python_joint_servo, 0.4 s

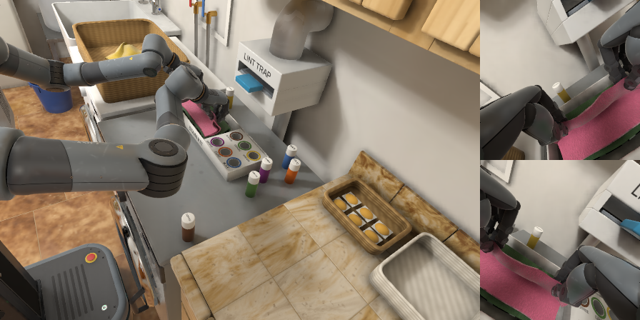R joints 72 32 -77 90 31 -65 86, 674 51 83, 16 11 -98, 99 1 16, 1, tips 16 34 123, 24 52 125, 6 52 125, -13 48 121. L joints 29 37 -25 103 24 -70 40, 671 200 82, 16 -10 -98, -99 0 -16, 0, tips 16 -35 124, 24 -51 125, 6 -52 125, -13 -48 121. Torso joints 631. Base. Camera 254 -660 668, 45 57 -69, 85 -52 13
right.servo_j([1.249, 0.563, -1.347, 1.566, 0.547, -1.138, 1.508])
right.gripper.move(0.001)
right.move_thumb(0.016, 0.034, 0.123)
right.move_index(0.024, 0.052, 0.125)
right.move_middle(0.006, 0.052, 0.125)
right.move_ring(-0.013, 0.048, 0.121)
left.servo_j([0.508, 0.643, -0.430, 1.796, 0.415, -1.221, 0.701])
left.gripper.move(0.000)
left.move_thumb(0.016, -0.035, 0.124)
left.move_index(0.024, -0.051, 0.125)
left.move_middle(0.006, -0.052, 0.125)
left.move_ring(-0.013, -0.048, 0.121)
torso.move(0.631)
base.move(0.000, 0.000, 0.000)

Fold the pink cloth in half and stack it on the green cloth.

right.servo_j([1.221, 0.495, -1.373, 1.414, 0.490, -1.035, 1.504])
right.gripper.move(0.000)
right.move_thumb(0.022, 0.074, 0.103)
right.move_index(0.022, 0.026, 0.112)
right.move_middle(0.006, 0.039, 0.118)
left.servo_j([0.533, 0.600, -0.464, 1.654, 0.374, -1.102, 0.690])
left.move_thumb(0.023, -0.075, 0.103)
left.move_index(0.022, -0.026, 0.112)
left.move_middle(0.006, -0.038, 0.118)
